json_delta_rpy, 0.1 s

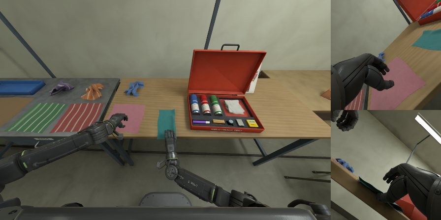R 458 -7 27, 90 9 -42, 42 5 91, 38, tips 13 13 104, 18 64 105, 3 64 105, -11 65 102, -23 70 92. L 498 238 102, 34 -6 -94, -93 16 -34, 24, tips 13 -21 105, 18 -58 105, 3 -57 105, -10 -58 102, -23 -60 92. Base. Head 0 49. Camera 131 2 636, 66 0 -75, 0 -100 0

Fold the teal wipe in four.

{"right": {"position": {"x": -0.3, "y": -0.1, "z": -1.3}, "grip": 0.37, "thumb": {"thumb_x": 0.0, "thumb_y": 1.1, "thumb_z": 0.0}, "index": {"index_x": 0.0, "index_y": -1.6, "index_z": 0.0}, "middle": {"middle_x": 0.0, "middle_y": -1.6, "middle_z": 0.0}, "ring": {"ring_x": 0.0, "ring_y": -2.0, "ring_z": 0.0}}, "left": {"grip": 0.31}}
